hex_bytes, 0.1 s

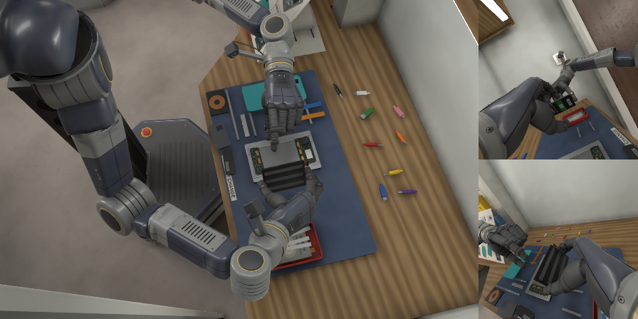R 65 781 264, -18 59 79, 98 0 22, 83, tips 15 -1 125, 24 97 126, 6 97 125, -10 43 56, -22 42 51. L 39 757 347, -9 66 -74, -13 73 67, 35, tips 15 -12 124, 15 -81 125, 6 -43 75, -10 -40 66, -22 -39 59. Base. Camera 920, -3 93 37, 100 4 0

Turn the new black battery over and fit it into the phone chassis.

8288257FC80A8D67FD48E8047F87F28008008008008008008008008008008008007DF7D67FB893814823A0B800800800800800800800800800800800800800800800800800800
